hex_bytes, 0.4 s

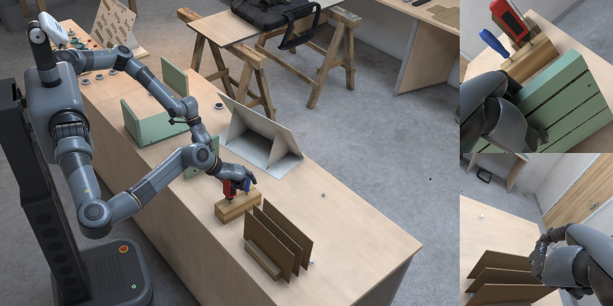R 29 1129 1069, 14 99 1, 98 -14 11, 0, tips 35 77 94, 30 110 120, 6 40 65, -13 38 59. L -121 1352 1484, 0 100 0, -63 0 78, 9, tips 16 -34 123, 25 -59 125, 6 -60 124, -14 -60 120. Base. Camera 1466, 0 67 74, 100 -1 0

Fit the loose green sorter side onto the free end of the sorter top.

800800800800800800FFF8008008008008008008008008008008008007FF8034B48067FB797FFF800800800800800800800800800800800800800800800
